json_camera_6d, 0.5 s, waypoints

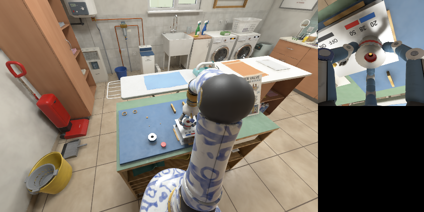R 173 97 713, 1 74 67, -78 -41 46, 50, tips 0 -34 146, 28 16 146, -28 16 146. Base. Camera 685, 0 -73 -68
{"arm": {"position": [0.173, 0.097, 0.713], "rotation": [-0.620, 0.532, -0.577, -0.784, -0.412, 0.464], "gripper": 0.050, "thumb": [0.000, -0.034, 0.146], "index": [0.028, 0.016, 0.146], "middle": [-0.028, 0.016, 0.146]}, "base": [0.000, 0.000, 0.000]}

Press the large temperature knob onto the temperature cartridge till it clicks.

{"arm": {"position": [0.172, 0.105, 0.720], "rotation": [-0.620, 0.532, -0.576, -0.784, -0.412, 0.463], "gripper": 0.034, "thumb": [0.000, -0.007, 0.134], "index": [-0.003, -0.003, 0.128], "middle": [0.003, -0.001, 0.129]}, "base": [0.000, 0.000, 0.000]}
